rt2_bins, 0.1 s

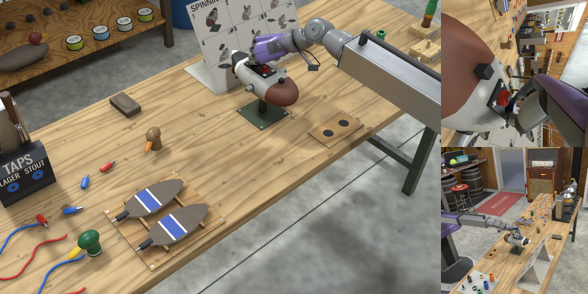R 937 308 180, 73 -2 -68, 5 100 2, 4, tips 16 30 121, 15 66 123, 7 33 70, -8 29 64, -17 31 56. Base. Camera -121 933 1043, 64 -30 -71, -44 -90 -1

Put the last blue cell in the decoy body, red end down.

0 128 128 128 128 128 128 245 128 126 128 128 130 128 128 128 128 128 128 128 128 128 128 128 128 128
